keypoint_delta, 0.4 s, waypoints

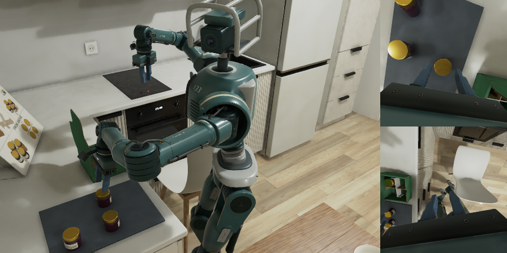R -204 536 1398, -1 100 0, 56 0 83, 30. L -316 739 901, -19 97 -12, -56 0 83, 56. Base. Camera 839, 0 49 87, 100 0 0

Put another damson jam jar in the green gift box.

R500500500 L501524500495500508504500494
